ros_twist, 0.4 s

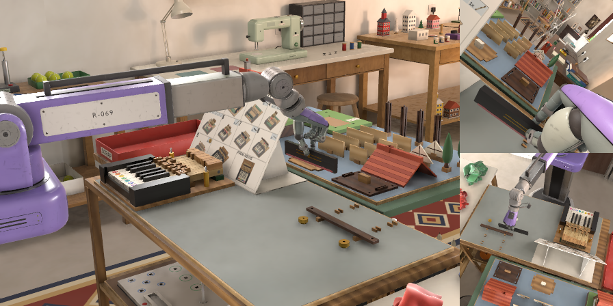R 798 -20 181, 1 -1 -100, 100 9 1, 0, tips 16 41 122, 16 60 122, 7 33 72, -8 28 64, -17 31 56. Base. Camera -86 -1384 714, 41 86 -31, 90 -44 -4

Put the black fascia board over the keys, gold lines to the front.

twist: {linear: {x: -0.182, y: 0.207, z: 0.001}, angular: {x: -0.01, y: 0.01, z: -0.01}}
gripper: {position: 0.000}
thumb: {thumb_x: 0.000, thumb_y: 0.000, thumb_z: 0.000}
index: {index_x: 0.000, index_y: 0.000, index_z: 0.000}
middle: {middle_x: 0.000, middle_y: 0.000, middle_z: 0.000}
ring: {ring_x: 0.000, ring_y: 0.000, ring_z: 0.000}
little: {little_x: 0.000, little_y: 0.000, little_z: 0.000}
cmd_vel: {linear: {x: 0.000, y: 0.000}, angular: {z: 0.000}}
